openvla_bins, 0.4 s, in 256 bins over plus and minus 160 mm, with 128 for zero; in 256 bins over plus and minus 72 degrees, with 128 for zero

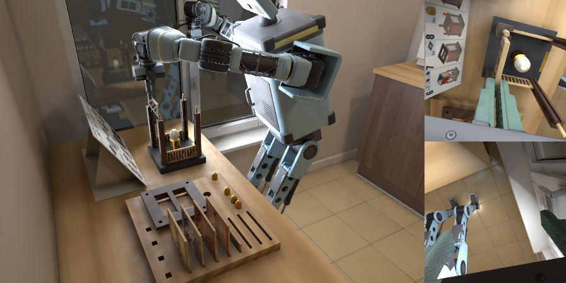R -87 -446 1628, 1 87 49, -31 -46 83, 110. L -237 -179 1258, 1 87 49, 91 -22 36, 5. Base. Camera 757, -1 -87 -49

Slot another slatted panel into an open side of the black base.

128 128 128 128 128 128 255 128 135 132 128 128 128 0 128 128 128
